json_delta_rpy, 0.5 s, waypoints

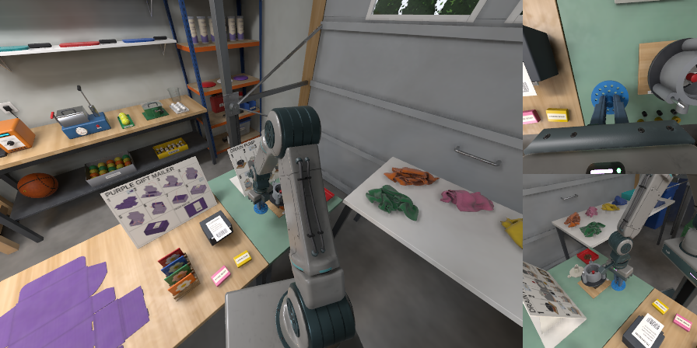R 515 43 131, -1 0 -100, 48 -88 0, 12. Base. Camera 5 135 822, 72 -13 -68, -18 -98 0

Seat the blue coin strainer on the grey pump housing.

{"arm": {"position": {"x": 63.9, "y": -84.0, "z": 71.3}, "rotation": {"roll": 0.0, "pitch": 0.1, "yaw": 0.0}, "grip": 0.00}}
